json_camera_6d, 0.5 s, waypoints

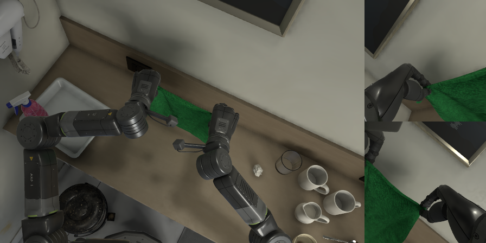R 110 -24 1014, 8 -15 98, 25 -95 -17, 0, tips 16 37 125, 25 47 125, 8 49 127, -10 43 56, -22 42 51. L -85 -120 1041, 5 -11 99, -21 97 11, 0, tips 16 -37 125, 23 -48 125, 8 -49 126, -11 -43 56, -22 -41 51. Camera 1258, 6 -39 -92
{"right": {"position": [0.110, -0.024, 1.014], "rotation": [-0.964, -0.262, 0.043, 0.251, -0.953, -0.169], "gripper": 0.000, "thumb": [0.016, 0.037, 0.125], "index": [0.025, 0.047, 0.125], "middle": [0.008, 0.049, 0.127], "ring": [-0.010, 0.043, 0.056], "little": [-0.022, 0.042, 0.051]}, "left": {"position": [-0.085, -0.120, 1.041], "rotation": [0.978, 0.209, -0.022, -0.205, 0.972, 0.114], "gripper": 0.000, "thumb": [0.016, -0.037, 0.125], "index": [0.023, -0.048, 0.125], "middle": [0.008, -0.049, 0.126], "ring": [-0.011, -0.043, 0.056], "little": [-0.022, -0.041, 0.051]}}

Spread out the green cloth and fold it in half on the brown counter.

{"right": {"position": [0.109, -0.024, 1.014], "rotation": [-0.968, -0.248, 0.036, 0.239, -0.956, -0.171], "gripper": 0.000, "thumb": [0.018, 0.061, 0.115], "index": [0.020, 0.038, 0.120], "middle": [0.005, 0.037, 0.119], "ring": [-0.010, 0.043, 0.056], "little": [-0.021, 0.042, 0.051]}, "left": {"position": [-0.085, -0.119, 1.041], "rotation": [0.978, 0.209, -0.024, -0.205, 0.972, 0.114], "gripper": 0.000, "thumb": [0.018, -0.062, 0.115], "index": [0.020, -0.036, 0.120], "middle": [0.004, -0.036, 0.119], "ring": [-0.010, -0.043, 0.056], "little": [-0.021, -0.040, 0.052]}}
